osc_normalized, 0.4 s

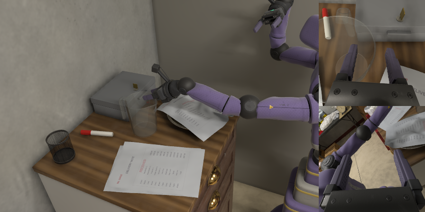R 320 -74 1214, 19 95 -26, 88 -28 -39, 68. L 663 246 1034, 90 -5 -43, -9 -99 -6, 45. Camera 95 1091 1682, 44 -69 -57, -88 -47 -10

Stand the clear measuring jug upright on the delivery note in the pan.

[-0.001, 0.002, 0.000, 0.000, 0.000, 0.000, -1.00, 0.002, 0.004, -0.008, 0.000, 0.000, 0.000, 0.86]
